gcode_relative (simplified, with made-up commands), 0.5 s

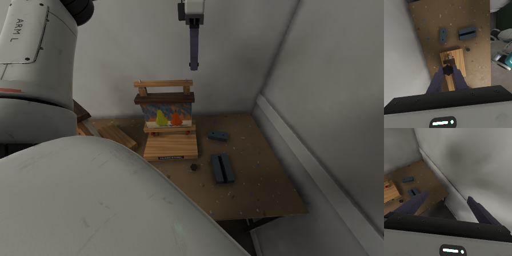R 314 -179 1242, 64 0 -76, 0 -100 0, 128. L 503 366 1184, 0 0 -100, -76 -65 0, 30. Base. Head 41 45. Camera 131 53 1347, 53 46 -71, 65 -76 0

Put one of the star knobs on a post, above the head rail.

T2 G91 G1 X1.0 Y6.4 Z-22.5 A-0.4 B0.0 C2.6 S0.4
